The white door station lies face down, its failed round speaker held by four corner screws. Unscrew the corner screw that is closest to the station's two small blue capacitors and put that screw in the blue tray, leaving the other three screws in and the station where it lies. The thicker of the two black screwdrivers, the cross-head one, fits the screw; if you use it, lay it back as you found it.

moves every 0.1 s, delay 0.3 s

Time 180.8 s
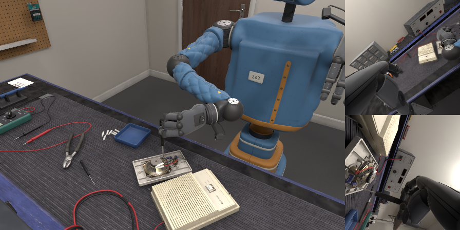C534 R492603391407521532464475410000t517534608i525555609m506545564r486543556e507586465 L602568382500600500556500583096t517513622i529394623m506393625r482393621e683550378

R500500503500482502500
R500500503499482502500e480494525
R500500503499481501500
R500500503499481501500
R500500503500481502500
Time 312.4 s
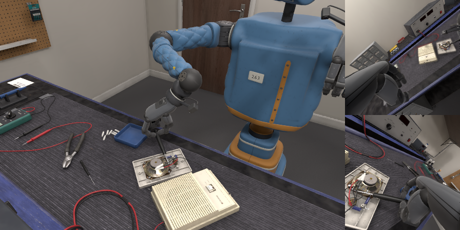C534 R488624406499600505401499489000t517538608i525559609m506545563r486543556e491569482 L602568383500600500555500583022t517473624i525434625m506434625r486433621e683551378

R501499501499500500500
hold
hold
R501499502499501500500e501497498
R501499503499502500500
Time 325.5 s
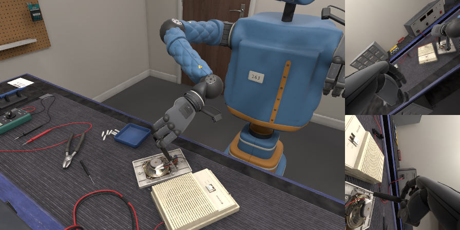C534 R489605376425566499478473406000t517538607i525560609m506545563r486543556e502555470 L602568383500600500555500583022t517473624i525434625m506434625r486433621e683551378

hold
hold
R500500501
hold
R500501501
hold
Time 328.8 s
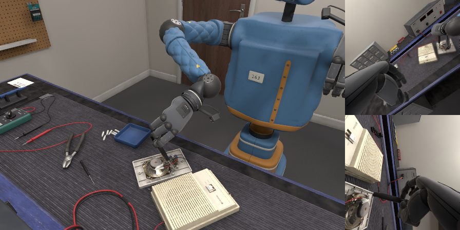C534 R487604376425566499478473406000t517538607i525560609m506545563r486543556e501556470 L602568383500600500555500583022t517473624i525434625m506434625r486433621e683551378

R498499500
R499500500
R499500500
R499500500
hold
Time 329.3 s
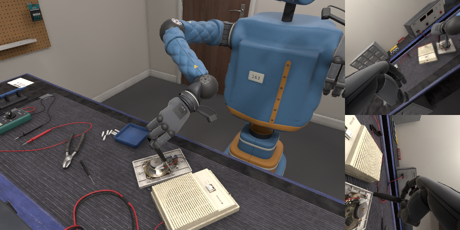C534 R485604375425566499478473406000t517538607i525560609m506545563r486543556e502555470 L602568383500600500555500583022t517473624i525434625m506434625r486433621e683551378

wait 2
R500499501
R501500501
R501501501
R501501501
R501501501
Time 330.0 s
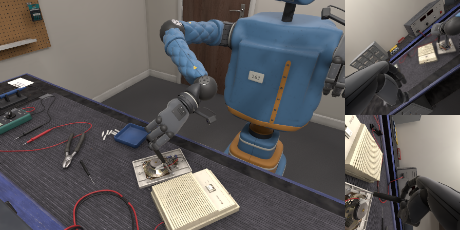C534 R485605374425566499478473406000t517538607i525560609m506545563r486543556e502556470 L602568383500600500555500583022t517473624i525434625m506434625r486433621e683551378

R501501501
hold
R501500502
R501500503
R500499504
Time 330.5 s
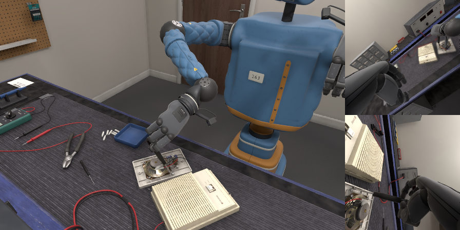C534 R485606374425566499478473406000t517538607i525560609m506545563r486543556e502557469 L602568383500600500555500583022t517473624i525434625m506434625r486433621e683551378

R499499504
R499498504
hold
hold
hold
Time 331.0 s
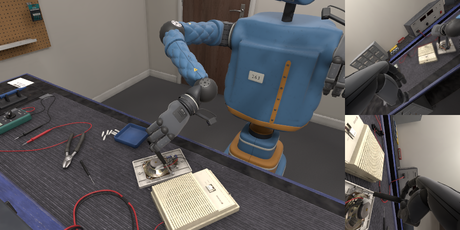C534 R485607375425566499478473406000t517538607i525560609m506545563r486543556e502557470 L602568383500600500555500583022t517473624i525434625m506434625r486433621e683551378

R500498501
R500497501
R500496501
R500496501
R499496502
hold
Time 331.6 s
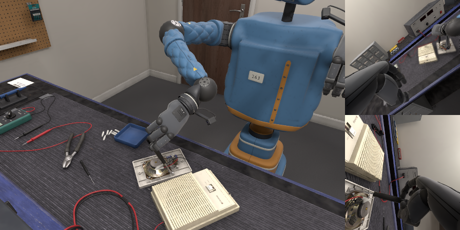C534 R485607375425566499478473406000t517538607i525560609m506545563r486543556e501557470 L602568383500600500555500583022t517473624i525434625m506434625r486433621e683551378

R500497502
R500496502
R500497503
R501498504
R501499505
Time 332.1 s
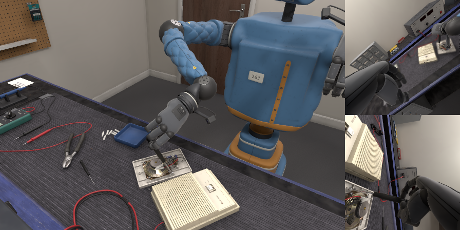C534 R485606375425566499478473406000t517538607i525560609m506545563r486543556e501556470 L602568383500600500555500583022t517473624i525434625m506434625r486433621e683551378

R501499505
R501500504
R501500502
R501501502
R501501502
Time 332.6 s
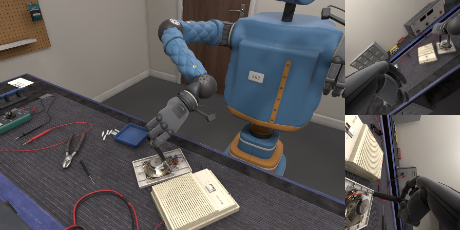C534 R485605377425566499478473406000t517538607i525560609m506545563r486543556e500556472 L602568383500600500555500583022t517473624i525434625m506434625r486433621e683551378

R501502502i500494496
hold
R501500501
hold
hold
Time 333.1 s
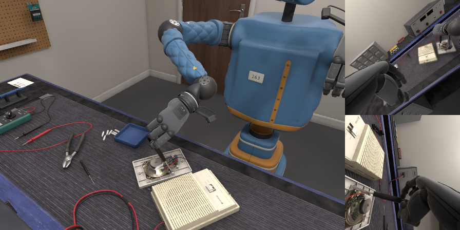C534 R485607377425566499478473406000t517538607i525560609m506545563r486543556e500556472 L602568383500600500555500583022t517473624i525434625m506434625r486433621e683551378

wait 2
R501498501
R502498500
R503499500
hold
R502498501
R501498501
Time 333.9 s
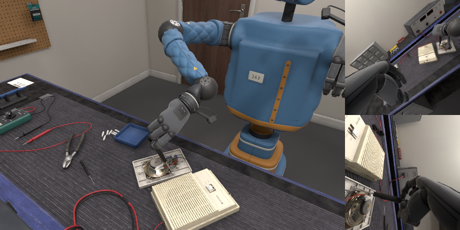C534 R486607377425566499478473406000t517538607i525560609m506545563r486543556e500556471 L602568383500600500555500583022t517473624i525434625m506434625r486433621e683551378

hold
hold
hold
hold
hold
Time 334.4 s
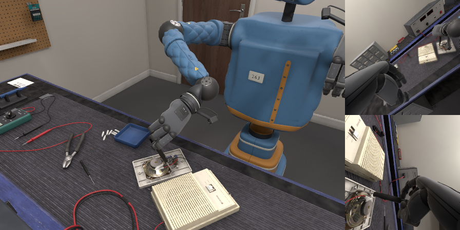C534 R486607376425566499478473406000t517538607i525560609m506545563r486543556e501557471 L602568383500600500555500583022t517473624i525434625m506434625r486433621e683551378

hold
R501498502
R502498502
hold
R502499501
R502499501
hold
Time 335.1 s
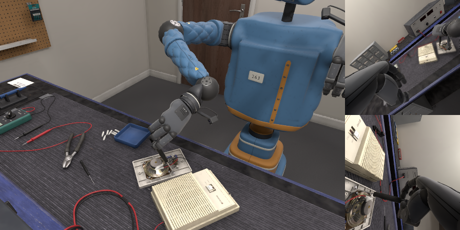C534 R487607377425566499478473406000t517538607i525560609m506545563r486543556e501557471 L602568383500600500555500583022t517473624i525434625m506434625r486433621e683551378

R502498502
hold
hold
hold
R499498501
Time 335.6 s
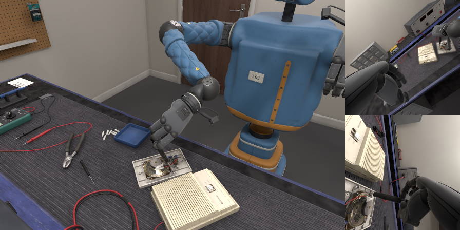C534 R488607377425566499478473406000t517538607i525560609m506545563r486543556e501557471 L602568383500600500555500583022t517473624i525434625m506434625r486433621e683551378

R499497502
R500496502
hold
R500496501
R499496501
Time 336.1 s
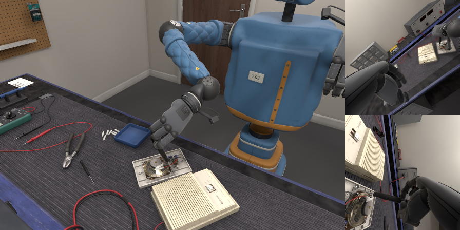C534 R487607377425566499478473406000t517538607i525560609m506545563r486543556e501556471 L602568383500600500555500583022t517473624i525434625m506434625r486433621e683551378

R499495501
R499496501e502498498
R499497500e503496498
R499499499e502499499
R498498499e501502499
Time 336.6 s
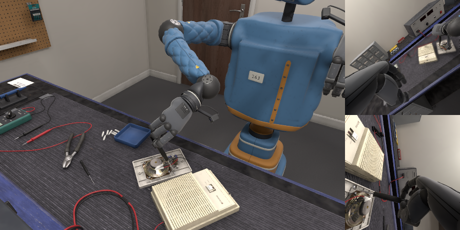C534 R487605377425566499478473406000t517538607i525560609m506545563r486543556e501556471 L602568383500600500555500583022t517473624i525434625m506434625r486433621e683551378

R498499499
R498499499
R499499499
R500500499
R500501500
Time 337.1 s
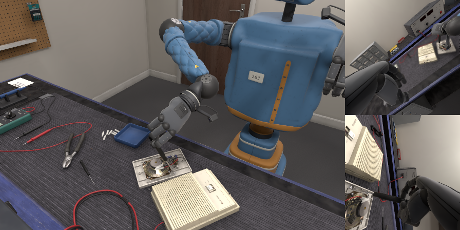C534 R486605376425566499478473406000t517538607i525560609m506545563r486543556e501555470 L602568383500600500555500583022t517473624i525434625m506434625r486433621e683551378

R500501501
R500501501
R501501501
R501501501
hold
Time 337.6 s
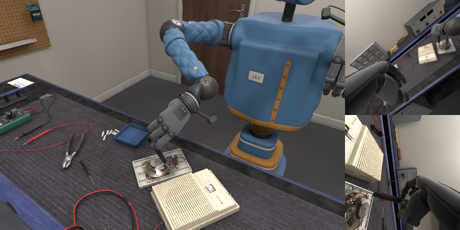C534 R486606375425566499478473406000t517538607i525560609m506545563r486543556e502556470 L602568383500600500555500583022t517473624i525434625m506434625r486433621e683551378

hold
hold
R500499502
hold
hold
R501499503
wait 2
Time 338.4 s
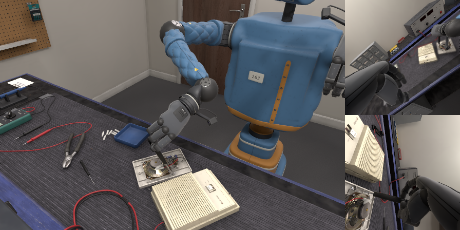C534 R486607375425566499478473406000t517538607i525560609m506545563r486543556e502556470 L602568383500600500555500583022t517473624i525434625m506434625r486433621e683551378

R500498502
R500498503
hold
hold
R501498502
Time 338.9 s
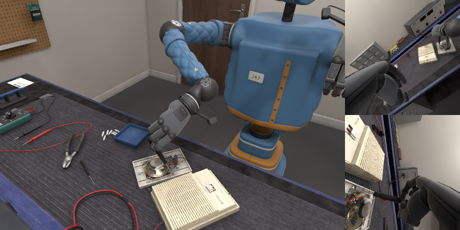C534 R486607375425566499478473406000t517538607i525560609m506545563r486543556e502556470 L602568383500600500555500583022t517473624i525434625m506434625r486433621e683551378

R501498503
hold
R500499503
hold
hold
hold
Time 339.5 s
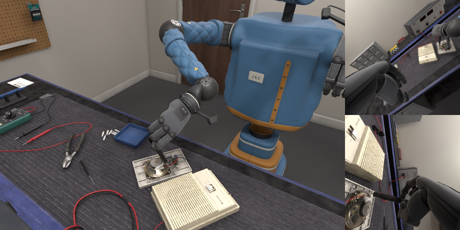C534 R486607376425566499478473406000t517538607i525560609m506545563r486543556e501556470 L602568383500600500555500583022t517473624i525434625m506434625r486433621e683551378

R500498501
R500497501
R500496501
hold
R499497502
R499497501
R499497500
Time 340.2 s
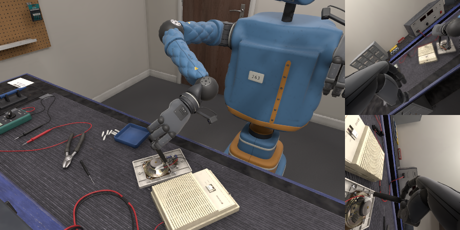C534 R486606376425566499478473406000t517538607i525560609m506545563r486543556e501556471 L602568383500600500555500583022t517473624i525434625m506434625r486433621e683551378

R500497500
R501497500
R501498499
R501499499
R501500499
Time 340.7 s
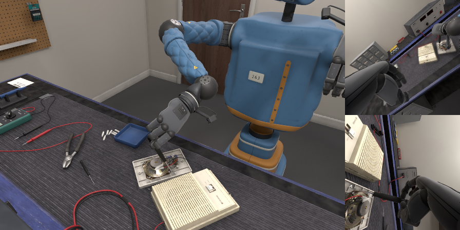C534 R485606376425566499478473406000t517538607i525560609m506545563r486543556e501556471 L602568383500600500555500583022t517473624i525434625m506434625r486433621e683551378

R502500500
R502500501
R502500501
R502501501
R501501501
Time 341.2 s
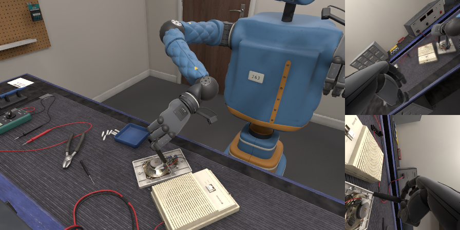C534 R486606375425566499478473406000t517538607i525560609m506545563r486543556e502556470 L602568383500600500555500583022t517473624i525434625m506434625r486433621e683551378

R501500502
hold
R500499502
R500499501
hold
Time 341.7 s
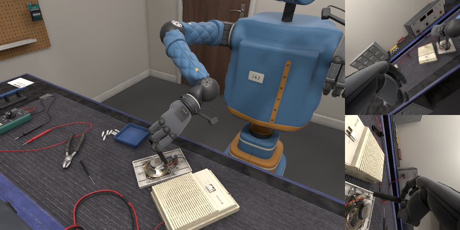C534 R487607375425566499478473406000t517538607i525560609m506545563r486543556e502557469 L602568383500600500555500583022t517473624i525434625m506434625r486433621e683551378

hold
hold
R500498502
R500498503
hold
R500499503
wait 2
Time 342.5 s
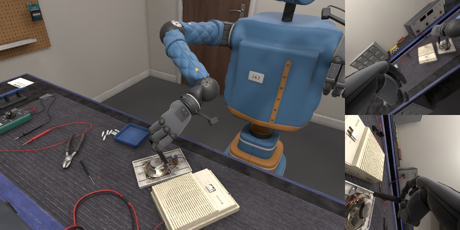C534 R487607375425566499478473406000t517538607i525560609m506545563r486543556e502557470 L602568383500600500555500583022t517473624i525434625m506434625r486433621e683551378

R501498502500500499500
R501498503
hold
hold
hold
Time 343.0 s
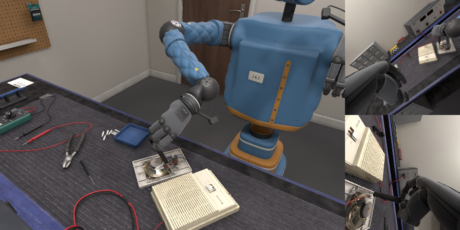C534 R487607375425566499478473406000t517538607i525560609m506545563r486543556e501557470 L602568383500600500555500583022t517473624i525434625m506434625r486433621e683551378

R499498502
R499497502
R499496502
hold
R500497501
R500497502
R500497502
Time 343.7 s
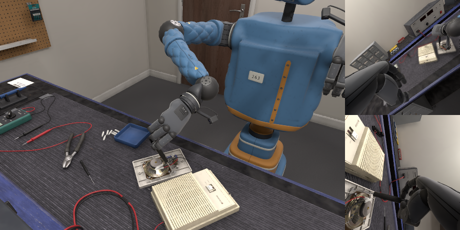C534 R486606376425566499478474406000t517538607i525560609m506545563r486543556e501556471 L602568383500600500555500583022t517473624i525434625m506434625r486433621e683551378

R499497502
R500497503
R501498504
R502499504
R502499504
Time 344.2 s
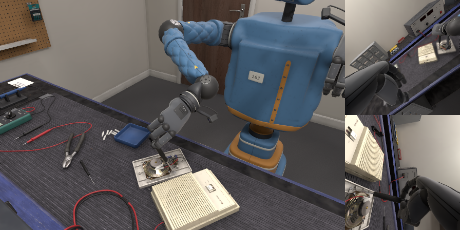C534 R486606376425566499478474406000t517538607i525560609m506545563r486543556e501556471 L602568383500600500555500583022t517473624i525434625m506434625r486433621e683551378

R501500503
R501500502
R501501501
R501501501
R501501502
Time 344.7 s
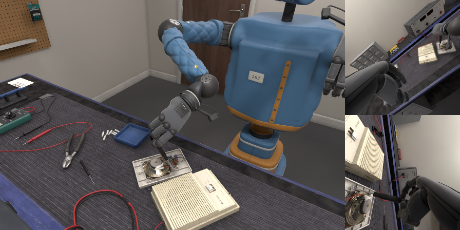C534 R487606377425566499478473406000t517538607i525560609m506545563r486543556e500556472 L602568383500600500555500583022t517473624i525434625m506434625r486433621e683551378

R501500502
Re502499498
R500499501
hold
hold
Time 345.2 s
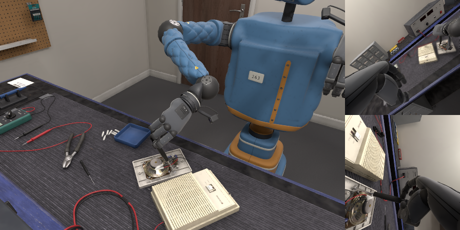C534 R487607378425566499478474406000t517538607i525560609m506545563r486543556e500556471 L602568383500600500555500583022t517473624i525434625m506434625r486433621e683551378

hold
R501498501
hold
R501499500
R501499500
R502498501
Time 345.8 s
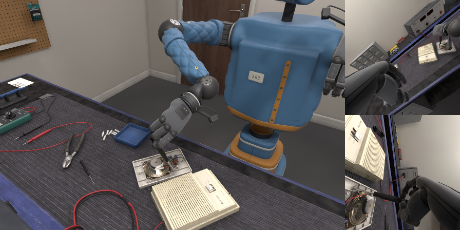C534 R487607377425566499478474406000t517538607i525560609m506545563r486543556e501556471 L602568383500600500555500583022t517473624i525434625m506434625r486433621e683551378

hold
R501498501
R501499501
hold
R501499501
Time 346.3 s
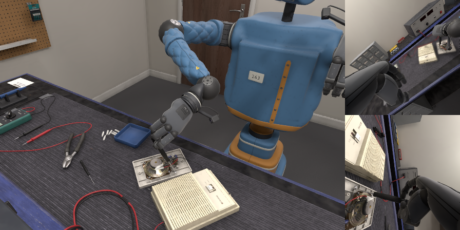C534 R488607377425566499478474406000t517538607i525560609m506545563r486543556e501556471 L602568383500600500555500583022t517473624i525434625m506434625r486433621e683551378

R502498501
hold
R501498501
R501499500
hold
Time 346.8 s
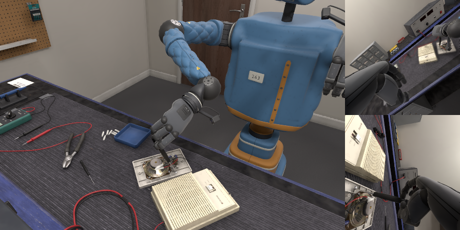C534 R488607377425566499478474406000t517538607i525560609m506545563r486543556e501556471 L602568383500600500555500583022t517473624i525434625m506434625r486433621e683551378

R501499501
hold
hold
R500498502
R499497502
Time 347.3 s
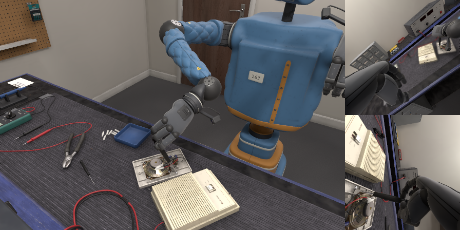C534 R489607376425566499478474406000t517538607i525560609m506545563r486543556e501556470 L602568383500600500555500583022t517473624i525434625m506434625r486433621e683551378

hold
R499497502
R499496502
R499496501
R499496501
R499497501
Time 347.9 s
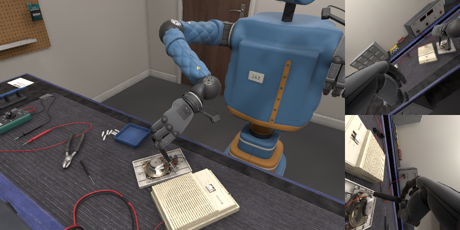C534 R488607377425566499478474406000t517538607i525560609m506545563r486543556e501556471 L602568383500600500555500583022t517473624i525434625m506434625r486433621e683551378

R499497501
R499498500
R499499499
R499499499
hold
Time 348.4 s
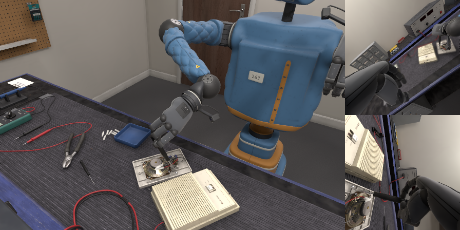C534 R488605377425566499478474406000t517538607i525560609m506545563r486543556e501555471 L602568383500600500555500583022t517473624i525434625m506434625r486433621e683551378

R499499500
hold
R501500500
R501500500
R501501500
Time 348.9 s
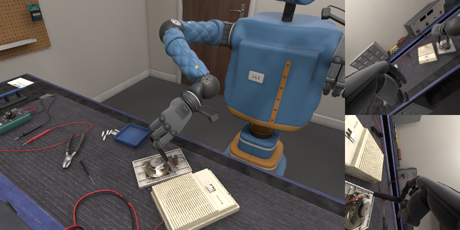C534 R487605376425566499478474406000t517538607i525560609m506545563r486543556e501556470 L602568383500600500555500583022t517473624i525434625m506434625r486433621e683551378

hold
R501500501
R501500501
R501501501
hold
